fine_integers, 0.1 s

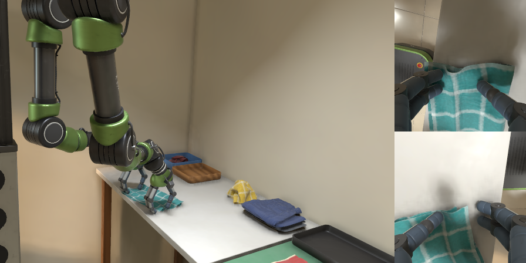R 450 131 818, 0 0 -100, -100 -7 0, 47, tips 0 -33 145, 12 31 147, -12 31 146. L 437 355 817, 0 0 -100, 99 13 0, 48, tips 0 32 145, 12 -33 146, -12 -33 146. Base. Camera -159 -983 1376, 55 81 -20, 83 -55 6
44971,13067,81769,-22928,21443,16,4749,0,-3311,14534,1152,3145,14684,-1151,3150,14642,43661,35480,81748,-20660,-23660,-6,4797,0,3241,14513,1151,-3274,14616,-1152,-3257,14624,0,0,0

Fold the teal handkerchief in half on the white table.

44983,13072,81764,-22929,21445,16,4761,0,-3282,14530,1151,3115,14629,-1151,3162,14635,43633,35469,81647,-20666,-23666,-14,5064,0,3278,14517,1152,-3497,14632,-1151,-3547,14641,3,0,-1
